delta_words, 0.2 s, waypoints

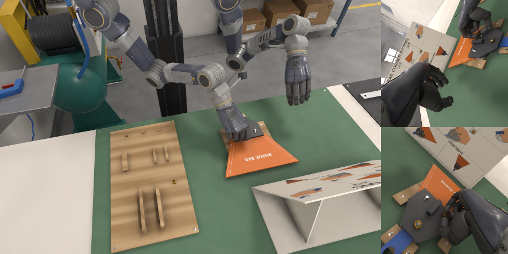R 146 687 504, 13 99 4, 51 -4 -86, 3, tips 16 34 105, 18 61 107, 7 43 70, -10 40 62, -21 39 57. L 335 603 596, 25 93 -29, 33 20 92, 30, tips 15 -24 125, 21 -69 126, 4 -69 125, -12 -70 122, -27 -72 109. Base. Camera 699, -3 78 62, 100 3 0

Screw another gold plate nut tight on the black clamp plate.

R near 2 tipnear 2 ccw 17 tipright 1 close 3t503516492i502486493m500500500r500501499l500500500 L right 0 tipaway 0 close 1t500500500i500500500m500500500r500500500l500500500 B500500500
